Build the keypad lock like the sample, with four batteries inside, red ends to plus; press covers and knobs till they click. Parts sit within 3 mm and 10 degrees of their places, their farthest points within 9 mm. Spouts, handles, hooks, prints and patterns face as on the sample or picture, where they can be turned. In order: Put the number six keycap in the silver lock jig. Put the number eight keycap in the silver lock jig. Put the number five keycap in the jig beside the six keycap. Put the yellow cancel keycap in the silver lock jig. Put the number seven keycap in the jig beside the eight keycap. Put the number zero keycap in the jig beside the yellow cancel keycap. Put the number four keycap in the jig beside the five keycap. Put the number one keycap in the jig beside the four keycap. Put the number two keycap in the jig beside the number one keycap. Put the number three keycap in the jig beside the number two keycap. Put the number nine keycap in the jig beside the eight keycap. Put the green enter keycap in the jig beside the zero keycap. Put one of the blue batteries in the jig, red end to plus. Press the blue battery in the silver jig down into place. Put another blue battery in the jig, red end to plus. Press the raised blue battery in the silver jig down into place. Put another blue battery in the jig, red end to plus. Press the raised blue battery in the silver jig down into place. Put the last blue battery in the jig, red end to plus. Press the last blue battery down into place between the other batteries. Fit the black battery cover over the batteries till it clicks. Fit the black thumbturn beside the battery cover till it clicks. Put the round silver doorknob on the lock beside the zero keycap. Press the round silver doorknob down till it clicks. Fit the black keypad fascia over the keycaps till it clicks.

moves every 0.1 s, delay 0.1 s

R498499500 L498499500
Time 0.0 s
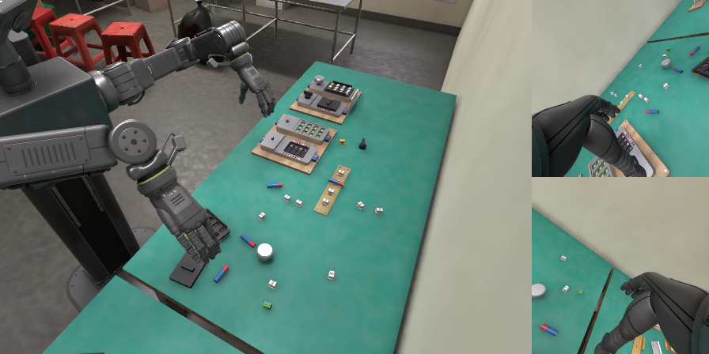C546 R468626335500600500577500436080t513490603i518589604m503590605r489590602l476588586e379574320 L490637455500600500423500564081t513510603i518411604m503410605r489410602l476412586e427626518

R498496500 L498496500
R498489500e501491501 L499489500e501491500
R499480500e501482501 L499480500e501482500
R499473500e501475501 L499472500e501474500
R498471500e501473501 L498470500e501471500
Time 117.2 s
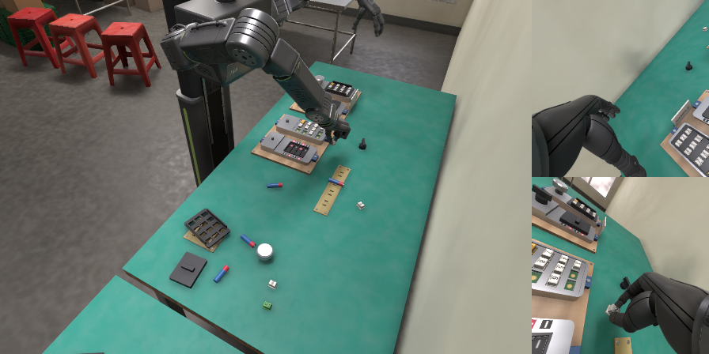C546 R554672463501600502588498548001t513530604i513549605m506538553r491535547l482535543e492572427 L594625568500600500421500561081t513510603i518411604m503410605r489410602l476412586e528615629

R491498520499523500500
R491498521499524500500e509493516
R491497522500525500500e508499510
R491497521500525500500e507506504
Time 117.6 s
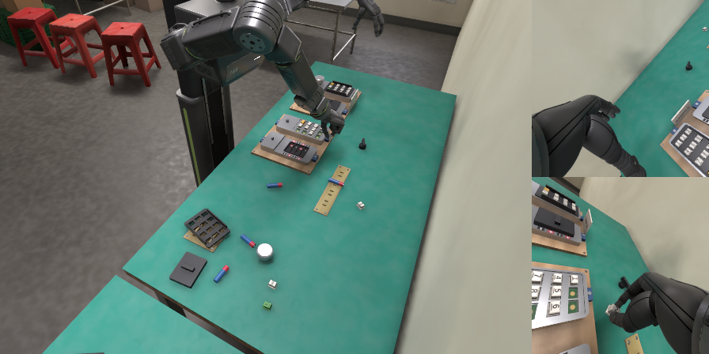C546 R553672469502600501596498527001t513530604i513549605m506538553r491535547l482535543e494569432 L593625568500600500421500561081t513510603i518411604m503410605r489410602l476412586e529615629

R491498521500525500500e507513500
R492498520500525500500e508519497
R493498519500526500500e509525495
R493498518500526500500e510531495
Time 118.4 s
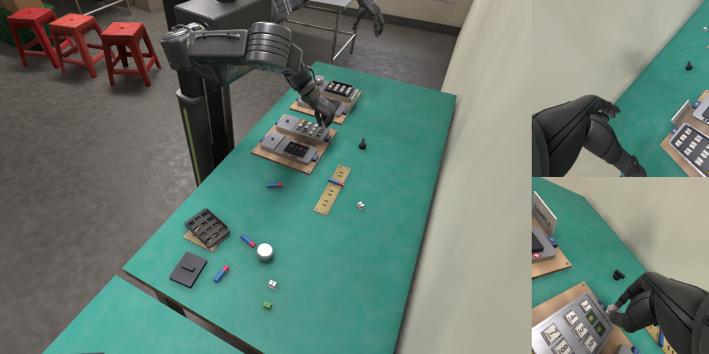C546 R549671481502600500595498468001t513530604i513549605m506538553r491535547l482535543e501583432 L593625568500600500421500561081t513510603i518411604m503410605r489410602l476412586e529615629

R496514512499519500500e515535511
R497519507499512499500e509539502
R498517502e504530498
Re501518497
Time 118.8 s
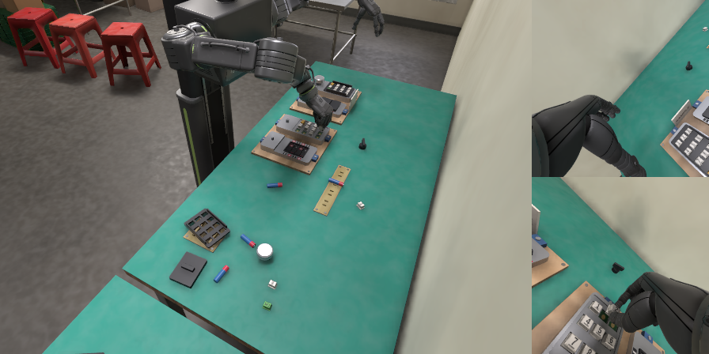C546 R548676484502600499588497453001t513530604i513549605m506538553r491535547l482535543e504594434 L594625568500600500421500561081t513510603i518411604m503410605r489410602l476412586e528615629

R498504500500501500500
hold
hold
R499500500
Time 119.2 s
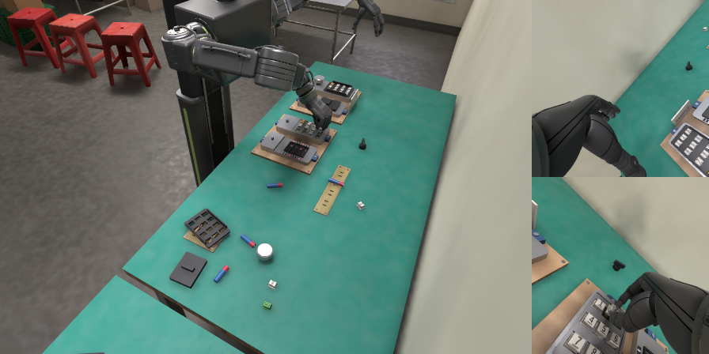C546 R548677484502600498588497452001t513530604i513549605m506538553r491535547l482535543e504596434 L593625568500600500421500561081t513510603i518411604m503410605r489410602l476412586e528615629

hold
R499501499500501500500
R499502500
R498504500
R498505500e500510499
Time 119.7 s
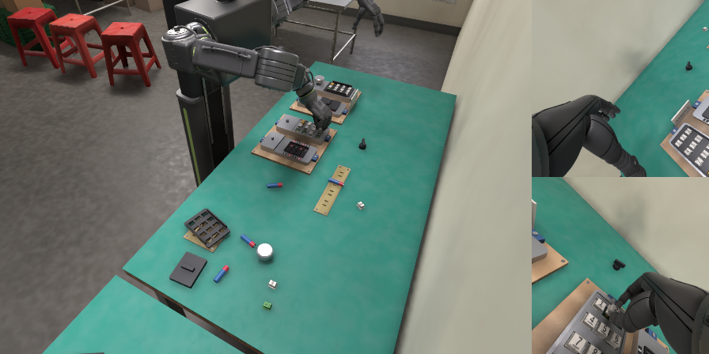C546 R548678484502600498587498452001t513530604i513549605m506538553r491535547l482535543e505597434 L593625568500600500421500561081t513510603i518411604m503410605r489410602l476412586e528615629

R499506500e499513497
R499506499e499510497
hold
hold
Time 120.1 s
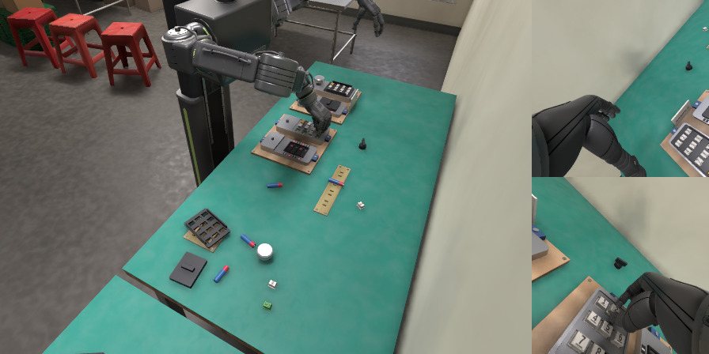C546 R548680484502600498587498451001t513530604i513549605m506538553r491535547l482535543e504599433 L593625568500600500421500561081t513510603i518411604m503410605r489410602l476412586e528615629

hold
hold
R499500500t501508498i501492498
R499501500t500503499i500497499
Rt500499500i500501500
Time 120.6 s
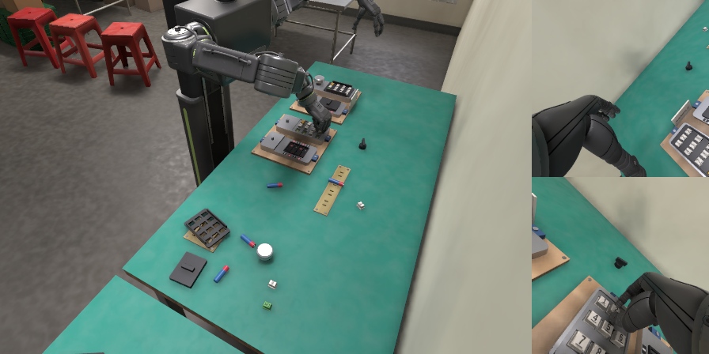C546 R548680484502600498587498451002t513530604i513550605m506538553r491535547l482535543e504600433 L593625568500600500421500561081t513510603i518411604m503410605r489410602l476412586e528615629

Rt500499500i500501500
R498499500t500498500i500502500
R498498500
R499497500
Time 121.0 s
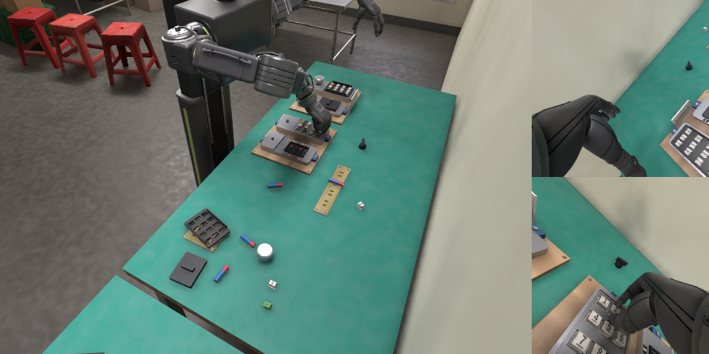C546 R548680484502600498587498452005t512527604i513552605m506538553r491535547l482535543e504600433 L594625568500600500421500561081t513510603i518411604m503410605r489410602l476412586e528615629

R499494500t500498500i500501500m500498503r500500502l500499501
R499486500m500499503r500499503l500498505e500484501
R499478497500499500500m500499506r500497504l500499503e497477498
R504477483500494500500t500499500i499501500r500499505e488473486
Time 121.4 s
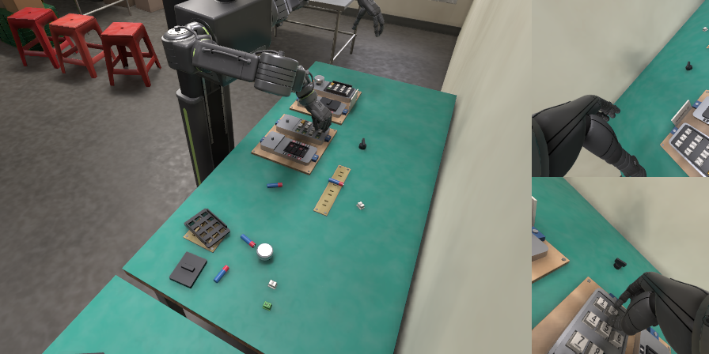C546 R548677484502600499588498452006t512526604i513553605m506537556r492534550l482533546e504597433 L594625568500600500421500561081t513510603i518411604m503410605r489410602l476412586e528615629

R508480465500488500500l500500501e476475471
R513487449500482500500m499500502r500501503e464484457
R516493439501479500500r500500502l500500501
R517498435501477500500m500500502l501500501
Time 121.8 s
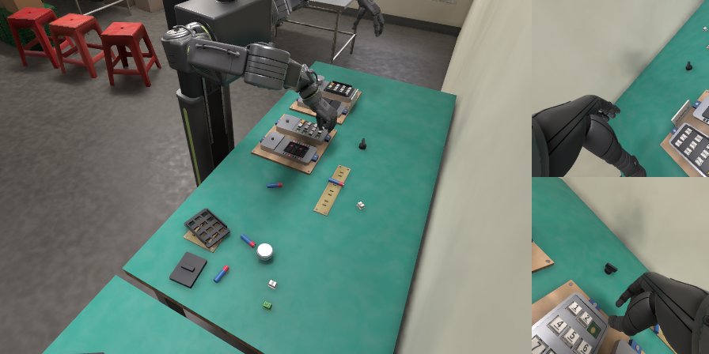C546 R551672471501600499594498466007t512525604i513554605m505536560r492534555l481533547e495591423 L593625568500600500421500561081t513510603i518411604m503410605r489410602l476412586e529615629

R517501433500476500500m500500502l501500501
R517501433500476500500l500500501
R517502433500476500500l500500501e470501477
R517502433500476500500l500500501e473506480
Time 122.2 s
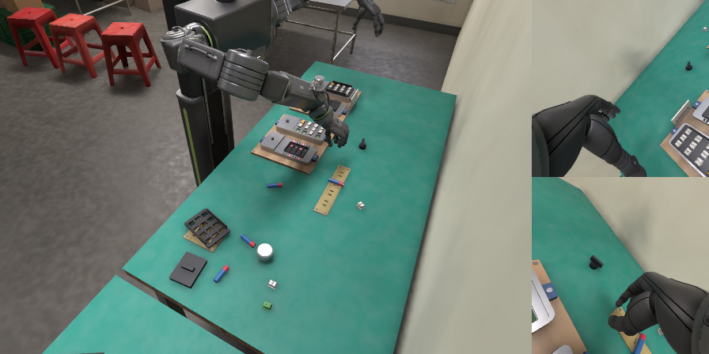C546 R557673451500600500600500491007t512525604i513554605m505536562r492534555l482533549e483589413 L593625568500600500421500561081t513510603i518411604m503410605r489410602l476412586e528615629

R517502433500475500500e481511485
R518501434500476499500l500500501e485521487
R519500435499477498500e486538487
R519501436499477498500e488552490
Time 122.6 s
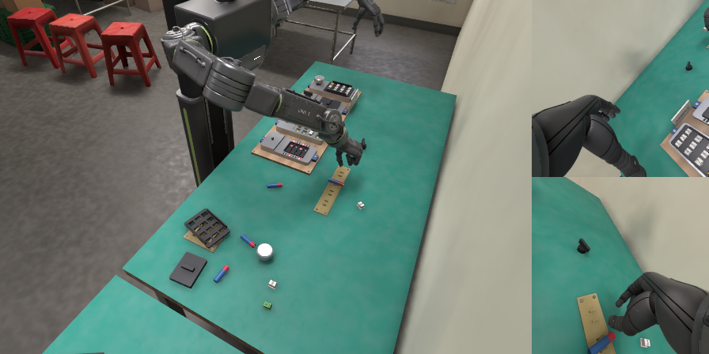C546 R563674430499600500599501517007t512525604i513554605m505536562r492534555l482533550e477595408 L593625568500600500421500561081t513510603i518411604m503410605r489410602l476412586e528615629

R517503435500476499500e497556498
R515508438501477499500e511551509
R513513445501480499500
R508519462501486499500
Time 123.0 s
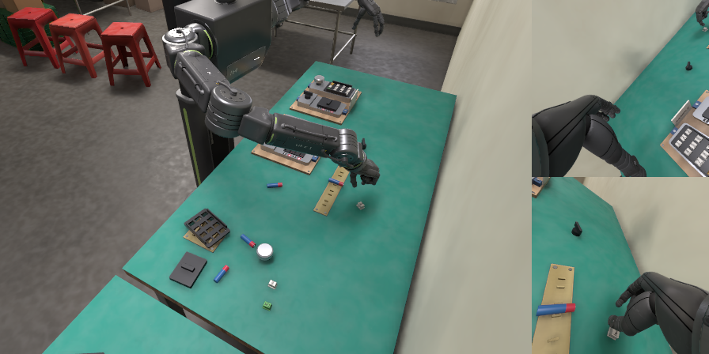C546 R569675412499600500593501538007t512525604i513554605m505536562r492534555l482533550e477608407 L593625568500600500421500561081t513510603i518411604m503410605r489410602l476412586e529615629

R503524479500492499500
R500520492
hold
hold
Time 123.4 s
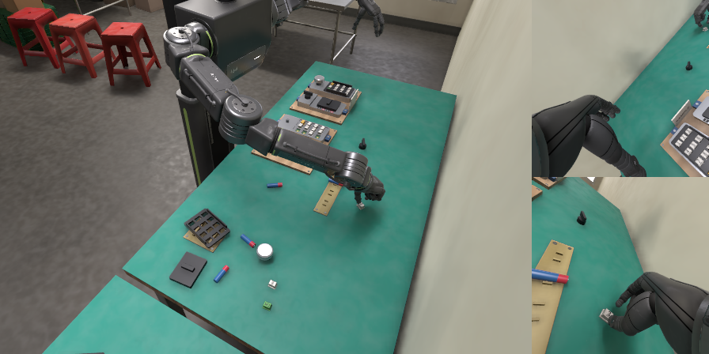C546 R570682405500600501589500546007t512525604i513554605m505536562r492534555l482533550e483618413 L594625568500600500421500561081t513510603i518411604m503410605r489410602l476412586e528615629

hold
hold
R499504500t500498500i500501500
R499509500
R498511500i500501500
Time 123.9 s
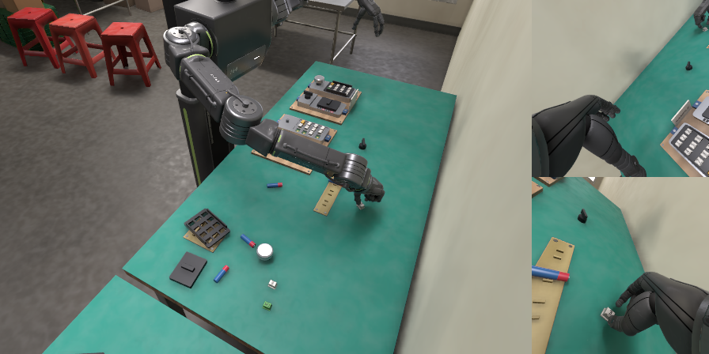C546 R570683405500600500589500546008t512524604i513555605m505536562r492534555l482533550e483619414 L593625568500600500421500561081t513510603i518411604m503410605r489410602l476412586e528615629

R498511500
R498507500
hold
hold
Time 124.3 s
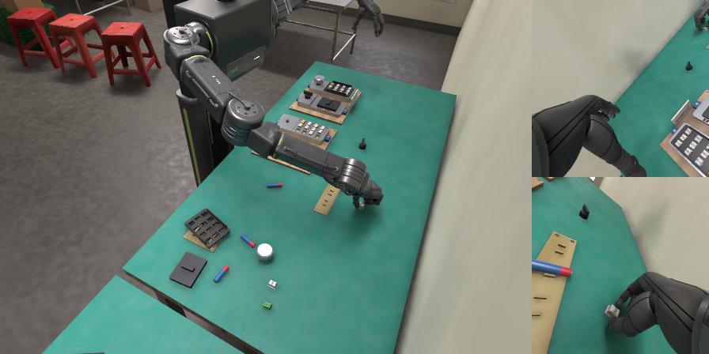C546 R570686405500600500589500546010t512523604i513555605m505536562r492534555l482533550e484620414 L593625568500600500421500561081t513510603i518411604m503410605r489410602l476412586e528615629

hold
Rt500503500i500497500
R499499500500502500500t500505500i500495500
hold
R499497500t500504500i500495500
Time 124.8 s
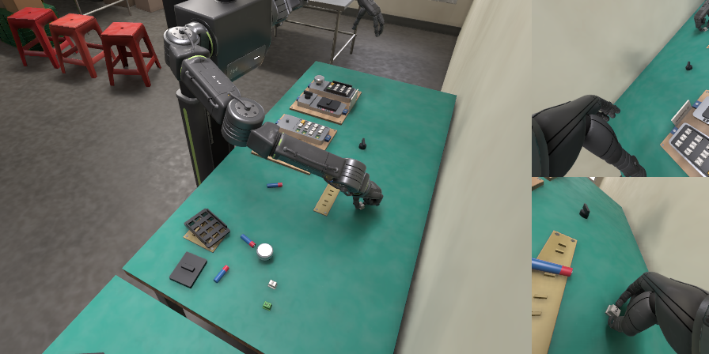C546 R570687405500600500589500545005t512526604i513552605m505536562r492534555l482533550e484620414 L593625568500600500421500561081t513510603i518411604m503410605r489410602l476412586e528615629

R498488501t500501500i500498500
R497478504500502499500t501505499i501494498m500500499r500500499
R492472519500508499500t502510497i502490496m500500497r500500497l501500498e480472479
R486474537500515499500t502512496i502489496e475458476
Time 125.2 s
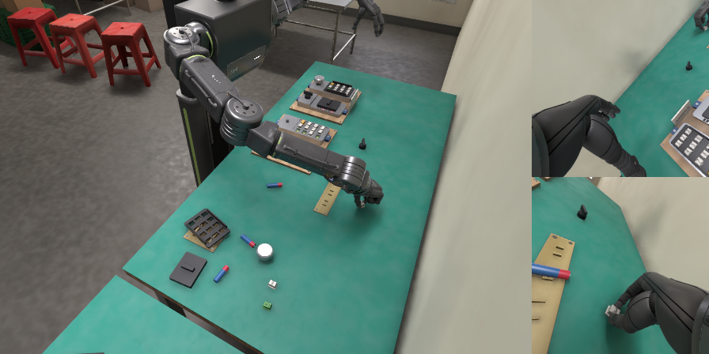C546 R570684405500600500590500544002t512528604i513549605m505536562r492534555l482533550e483619413 L594625568500600500421500561081t513510603i518411604m503410605r489410602l476412586e528615629

R481479553500520499500t501512496m500500497e480445480
R476486561501522500500m500500497r500500498l500500498e490442491
R474490565502523500500r500500498e496451498
R473493565503523500500m500500497r500500498l500500498e495476498
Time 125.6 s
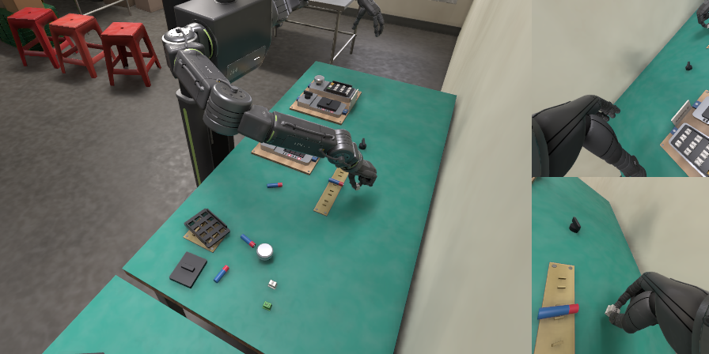C546 R565676420500600498597500524001t512529604i514548605m505537557r492534552l482533547e476599407 L593625568500600500421500561081t513510603i518411604m503410605r489410602l476412586e528615629

R474493566503523499500
R476491566502525498500m500500498r500500498l500501498
R477489567501526497500
R478488568500527497500m500501498r500501498l500501498
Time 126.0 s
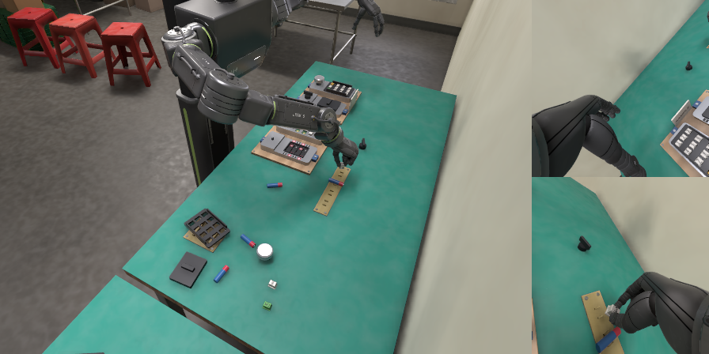C546 R557675441499600499600501499001t512529604i514548605m505537555r492533549l482534545e475600406 L593625568500600500421500561081t513510603i518411604m503410605r489410602l476412586e528614629

R478489570500527497500e533509520
R477490570500527497500e544498531
R477493568500526498500e553485542
R476499565500524499500r500501499e556478552
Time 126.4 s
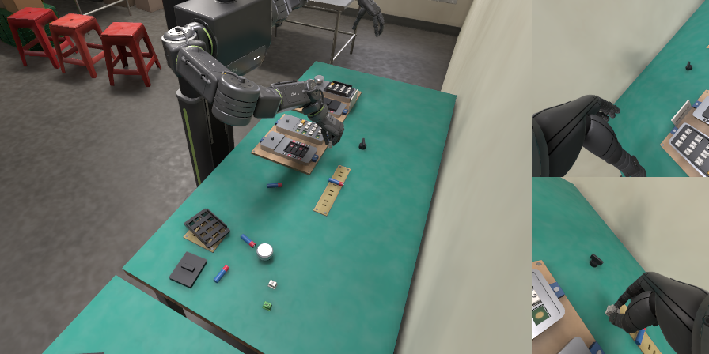C546 R550672463502600499596498470001t512529604i514548605m505538553r492534548l482535543e487601414 L594625568500600500421500561081t513510603i518411604m503410605r489410602l476412586e528614629

R480507551500518499500e549477553
R487517532500512500500e535487541
R493519514500506500500e519496523
hold
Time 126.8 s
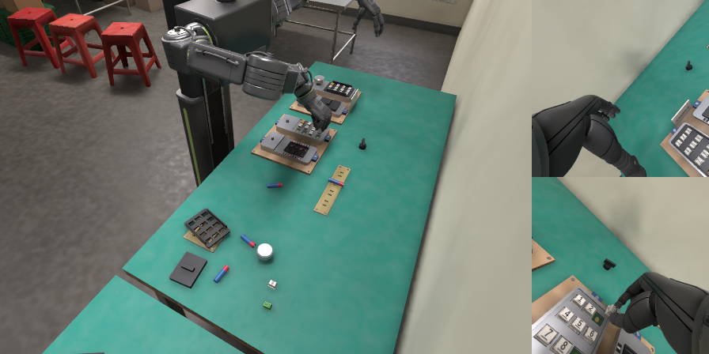C546 R545674479502600499588497453001t512529604i514548605m505538553r492535547l482535543e500596428 L594625568500600500421500561081t513510603i518411604m503410605r489410602l476412586e528614629

R498507500
hold
hold
hold
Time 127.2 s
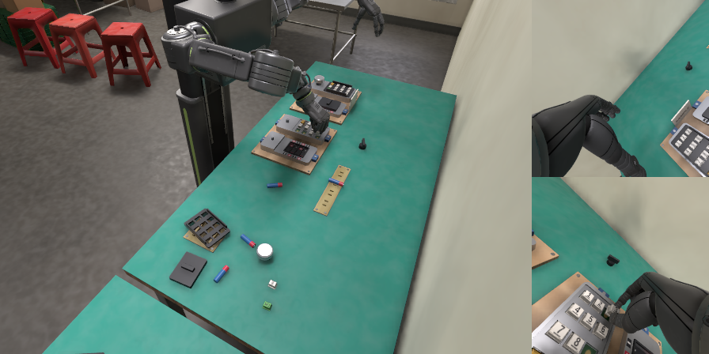C546 R545677479502600499588497452001t512529604i514548605m505538553r492535547l482535543e501596429 L593625568500600500421500561081t513510603i518411604m503410605r489410602l476412586e528614629

hold
R499501500500503500500e503498504
R499502499500506500500e505499508
R499505500e506496509
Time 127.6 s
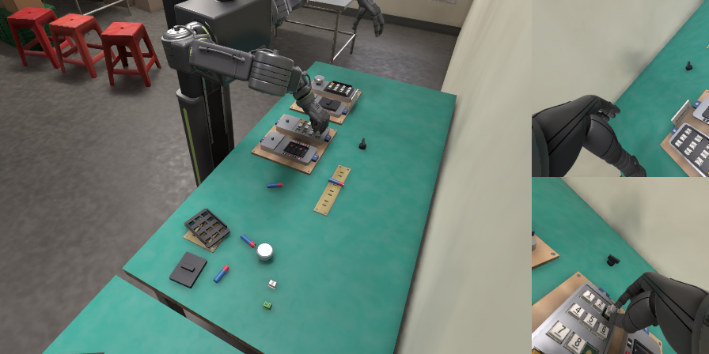C546 R545677479502600499587497451001t512529604i514548605m505538553r492535547l482535543e501596429 L593625568500600500421500561081t513510603i518411604m503410605r489410602l476412586e528614629

R499506500e506496510
R499507500e504498506
R499506499e503501505
Rt502511496r499501500
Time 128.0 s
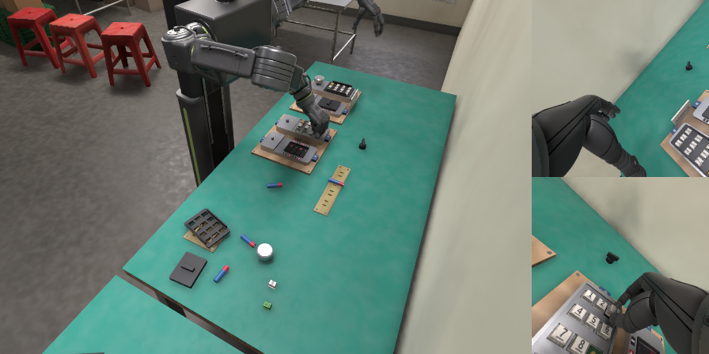C546 R545679479502600499585497447001t512529604i514548605m505538553r492535547l482535543e503595432 L594625568500600500421500561081t513510603i518411604m503410605r489410602l476412586e528615629

hold
hold
hold
R499500500t502508498i501492498
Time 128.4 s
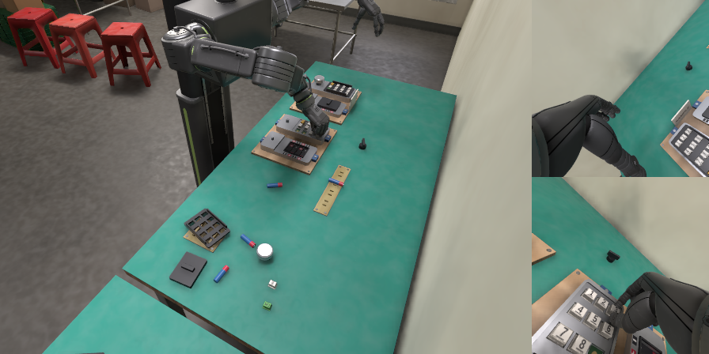C546 R545680479502600498585497447001t512529604i514549605m505538553r491536547l482535543e503595432 L593625568500600500421500561081t513510603i518411604m503410605r489410602l476412586e528615629

Rt500503499i500497499
Rt500499500i500501500
Rt500499500
Rt500498500i500502500
